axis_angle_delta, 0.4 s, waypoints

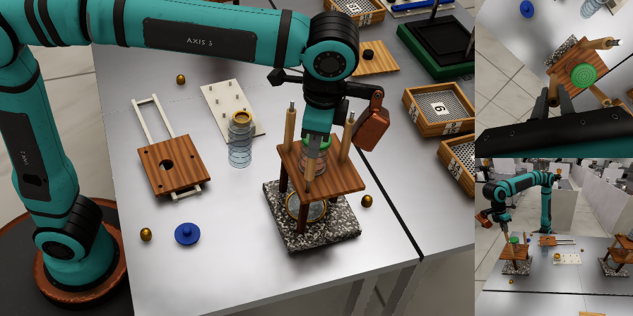R 464 -400 303, 0 0 -100, 77 64 0, 19. Base. Camera -37 -847 1008, 39 54 -75, 81 -59 0

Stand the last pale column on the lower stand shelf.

position: 0.0 0.0 -4.1; rotation: -0.52 -0.58 -0.63 0.2; gripper: 0.9
